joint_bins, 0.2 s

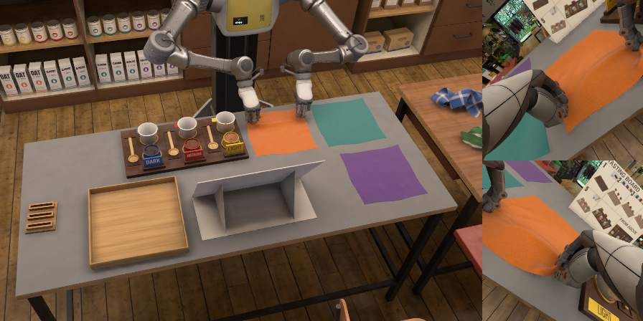R joints 76 54 -97 128 30 -72 104, 585 -111 836, 2 1 -100, 100 5 3, 4, tips 16 37 133, 25 58 135, 7 59 135, -11 44 70. L joints 47 42 -60 125 27 -89 73, 588 97 834, 0 -1 -100, -99 13 -1, 2, tips 19 -48 127, 24 -66 133, 6 -65 131, -11 -44 64. Torso joints 646. Base. Camera 2008 -614 2231, -64 21 -74, 27 96 3

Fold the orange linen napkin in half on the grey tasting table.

128 128 128 128 128 128 128 19 128 128 128 128 128 128 128 128 128 128 128 128 128 128 128 128 128 128 128 62 127 143 134 128 121 131 128 121 132 128 129 135 128 128 128 128
